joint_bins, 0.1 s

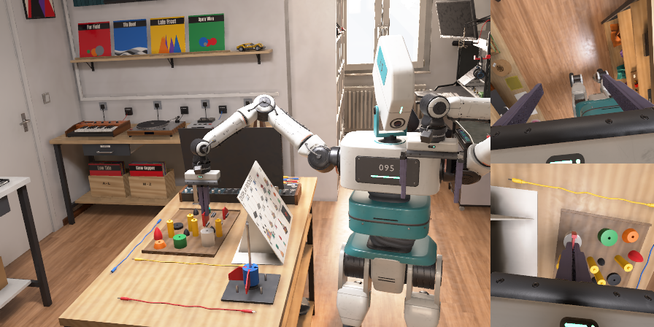R joints 27 130 -62 91 -49 64 -49, 202 -669 150, 6 1 -100, 18 -98 0, 3. L joints 145 35 -106 104 -44 97 -115, 345 142 352, 0 0 -100, 0 -100 0, 128. Torso joints 381. Base. Camera 1690 181 890, -87 -39 -31, -39 92 -7

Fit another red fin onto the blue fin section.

118 124 144 128 126 130 140 0 128 128 128 128 128 128 128 255 128 128 128 128
